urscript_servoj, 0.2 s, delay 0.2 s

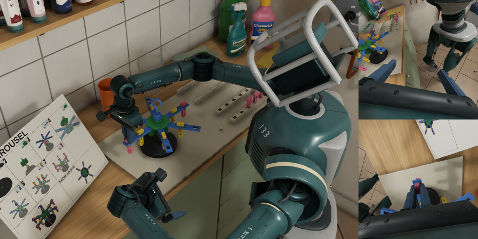R joints 89 15 -83 64 -93 96 -11, 560 -75 137, -2 1 -100, 87 -49 -2, 11. L joints 104 66 -110 109 -33 74 -116, 348 174 185, -37 -71 -59, -65 66 -38, 110. Torso joints 449. Base. Camera 138 927 1091, 19 -75 -63, -97 -24 0
servoj([1.5474, 0.2610, -1.4520, 1.1237, -1.6180, 1.6733, -0.1936]) # right
rq_move(230) # right
servoj([1.8112, 1.1533, -1.9134, 1.9032, -0.5706, 1.2837, -2.0332]) # left
rq_move(0) # left
set_torso([0.449])
set_base([0.000, 0.000, 0.0000])

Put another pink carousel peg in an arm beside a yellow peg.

servoj([1.5437, 0.2639, -1.4532, 1.1261, -1.6202, 1.6685, -0.1936]) # right
rq_move(188) # right
set_base([0.000, 0.000, 0.0001])
